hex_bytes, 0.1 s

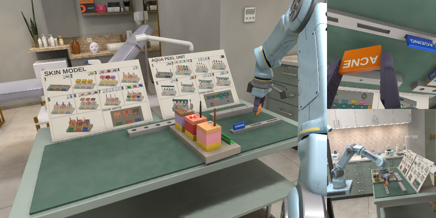R 328 318 813, -9 99 9, -66 1 -76, 49. Camera 409, -2 34 94, 100 7 0

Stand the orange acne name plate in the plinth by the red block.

7389138257B38065F4759
